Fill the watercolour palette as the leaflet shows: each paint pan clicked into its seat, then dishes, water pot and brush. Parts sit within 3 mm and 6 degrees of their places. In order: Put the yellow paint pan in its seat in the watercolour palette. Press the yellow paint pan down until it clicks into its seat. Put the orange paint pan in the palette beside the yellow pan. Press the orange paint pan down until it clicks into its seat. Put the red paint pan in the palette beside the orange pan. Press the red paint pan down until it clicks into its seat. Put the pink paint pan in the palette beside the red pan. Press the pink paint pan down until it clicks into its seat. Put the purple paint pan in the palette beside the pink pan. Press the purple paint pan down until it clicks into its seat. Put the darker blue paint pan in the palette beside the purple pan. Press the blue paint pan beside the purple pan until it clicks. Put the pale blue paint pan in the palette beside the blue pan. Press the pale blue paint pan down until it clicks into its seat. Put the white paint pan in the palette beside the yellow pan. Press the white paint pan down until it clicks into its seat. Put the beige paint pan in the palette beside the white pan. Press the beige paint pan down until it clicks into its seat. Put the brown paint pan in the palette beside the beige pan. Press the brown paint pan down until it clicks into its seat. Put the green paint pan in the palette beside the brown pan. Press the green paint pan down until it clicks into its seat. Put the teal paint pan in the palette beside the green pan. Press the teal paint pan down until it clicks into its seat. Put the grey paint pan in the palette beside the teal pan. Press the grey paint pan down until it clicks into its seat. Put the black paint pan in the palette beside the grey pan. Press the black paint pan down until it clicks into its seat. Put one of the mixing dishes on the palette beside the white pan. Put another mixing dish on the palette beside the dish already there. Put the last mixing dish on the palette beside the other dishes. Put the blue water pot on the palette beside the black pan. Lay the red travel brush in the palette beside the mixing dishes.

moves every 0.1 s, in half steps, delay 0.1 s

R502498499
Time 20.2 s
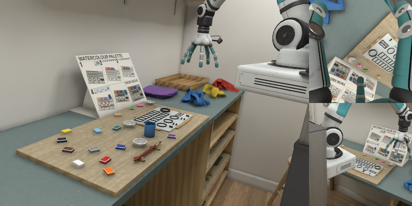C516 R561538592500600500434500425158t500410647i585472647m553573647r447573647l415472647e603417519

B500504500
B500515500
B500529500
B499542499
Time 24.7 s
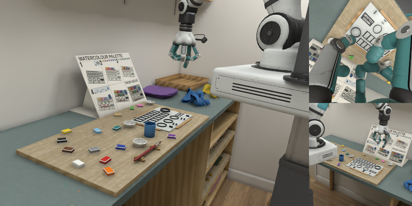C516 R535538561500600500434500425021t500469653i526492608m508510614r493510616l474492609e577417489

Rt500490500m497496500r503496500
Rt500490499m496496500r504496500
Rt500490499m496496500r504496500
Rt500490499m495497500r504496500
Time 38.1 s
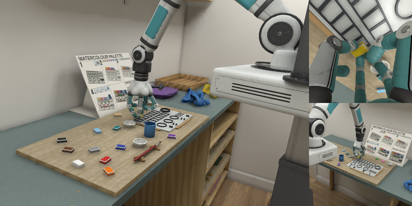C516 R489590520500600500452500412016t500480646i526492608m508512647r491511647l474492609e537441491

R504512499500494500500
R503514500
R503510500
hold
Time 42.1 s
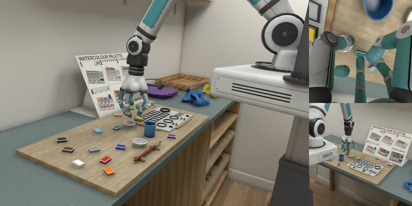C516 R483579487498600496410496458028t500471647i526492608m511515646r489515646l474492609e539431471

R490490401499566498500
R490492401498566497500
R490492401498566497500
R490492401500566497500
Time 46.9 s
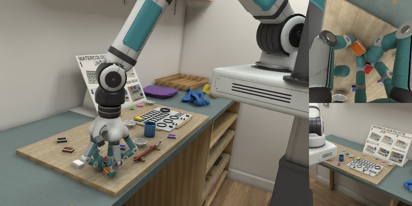C516 R474595414500600500446500584024t500469647i526492608m508512648r492512647l474492609e527446432

Rt500508497r503494497
hold
hold
R503476508
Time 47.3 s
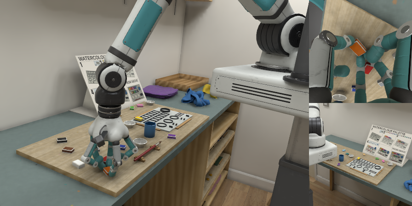C516 R474595414500600500446500584024t500469647i526492608m508512647r492512647l474492609e527446432

R506456523498496501500
R510448559498492501500
R517456596500488500500
R519470619500486500500
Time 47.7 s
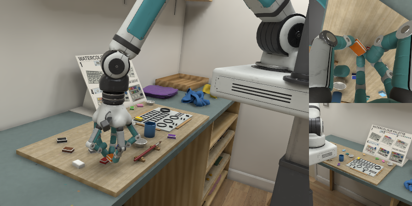C516 R476586426500600499441501581024t500469647i526492608m508512647r492512647l474492609e531438440

R521484628502484499500
R522490630502484499500
R521490628503484500500
R521490628501484502500
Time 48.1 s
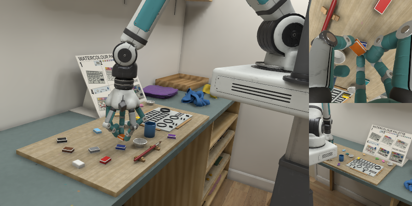C516 R480583454500600499432500573024t500469647i526492608m508512647r492512647l474492609e534433455

R522492630500484500500
R520492631502484499500
R522492630503484500500
R522494630503484500500
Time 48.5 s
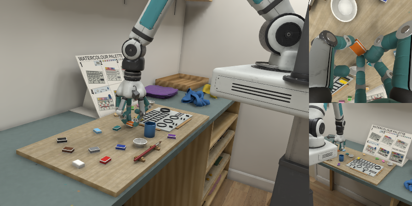C516 R484582482500600499424501564024t500469647i526492608m508512647r492512647l474492609e537432470

R522498630503484500500
R521504628502482499500
R521508628502484499500
R518514625503484500500
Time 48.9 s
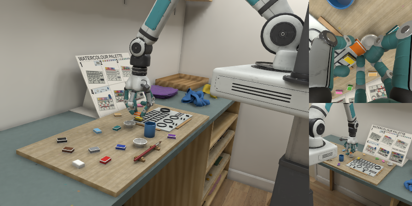C516 R489582510500600499416501554024t500469647i526492608m508512647r492512647l474492609e539435485

R519522612503486500500
R513530577500490500500
R508532539
R504520512503498500500
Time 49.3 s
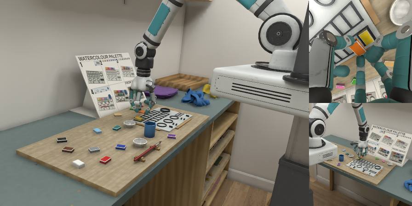C516 R491589528500600498412501548024t500469647i526492608m508512647r492512647l474492609e539442495

R501506502
hold
hold
R501506502
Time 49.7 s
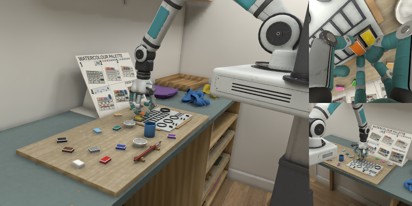C516 R491590528500600500412500547024t500469647i526492608m508512647r492512647l474492609e538442495

R501514502
R501516502
R501510502
R503504500
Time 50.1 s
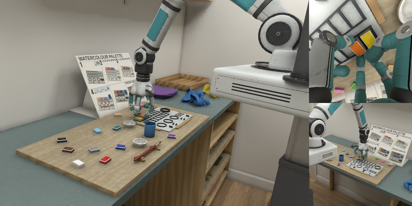C516 R491593528500600500412500548024t500469647i526492608m508512647r492512647l474492609e537445496

hold
hold
Rt500489499m502503500r498503500
Rt500491498m503505500r497505500
Rt500491498
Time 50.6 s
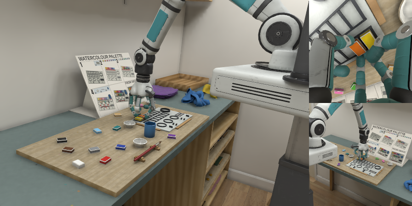C516 R491593528500600500412500548028t500465646i526492608m509513647r491513647l474492609e537445496

Rt500493500m502502500r498502500
Rt500498501m500499500
Rt500500502r500499500
Rt500502501
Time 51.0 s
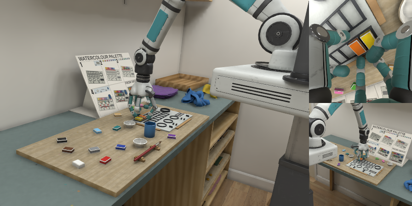C516 R491593528500600500412500548038t500457646i526492608m511515647r489516647l474492609e537445496

hold
hold
R503482500
R498470501
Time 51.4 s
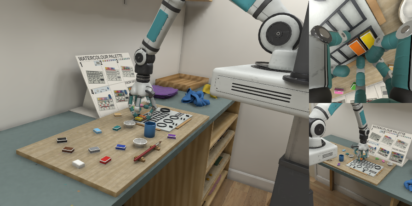C516 R491593528500600500412500548036t500459646i526492608m510515647r489515647l474492609e537445496

R478472514505500506500
R459486522507502513500
R468502518504502509500
R490514507
